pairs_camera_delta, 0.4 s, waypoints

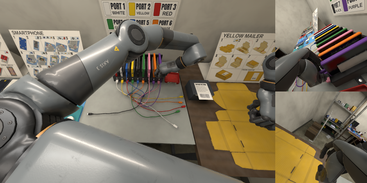R 463 106 410, 9 54 84, -12 84 -53, 8, tips 17 29 108, 25 63 109, 6 44 75, -13 40 66. L 147 -104 642, -8 41 91, 100 1 9, 14, tips 17 -31 123, 25 -62 124, 6 -62 124, -13 -40 66. Base. Head 18 58. Camera 577, 0 -54 -84

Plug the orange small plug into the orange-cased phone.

R: position x=+0 y=+0 z=+0 grip=+1 thumb thumb_x=+0 thumb_y=+0 thumb_z=+0 index index_x=+0 index_y=+0 index_z=+0 middle middle_x=+0 middle_y=+0 middle_z=+0 ring ring_x=+0 ring_y=+0 ring_z=+0 | L: position x=+0 y=+2 z=-1 grip=-2 thumb thumb_x=+0 thumb_y=-1 thumb_z=+0 index index_x=+0 index_y=+0 index_z=+0 middle middle_x=+0 middle_y=+1 middle_z=+0 ring ring_x=+0 ring_y=+0 ring_z=+0 | base forward=+0 left=+0 turn_left=+0.0 | head pan=+0.1 tilt=+0.0
